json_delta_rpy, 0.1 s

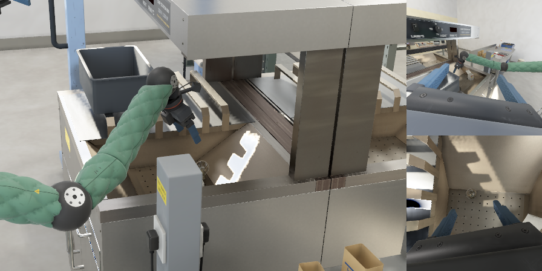R 1002 154 278, 44 15 -89, 29 -96 -2, 84. L 537 490 599, 58 -81 -7, -81 -56 -17, 110. Camera 443 -1615 1149, 29 85 -43, 95 -31 3

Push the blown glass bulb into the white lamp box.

{"right": {"position": {"x": 12.0, "y": 7.1, "z": -9.9}, "rotation": {"roll": -0.6, "pitch": 1.3, "yaw": -1.1}, "grip": 0.74}}
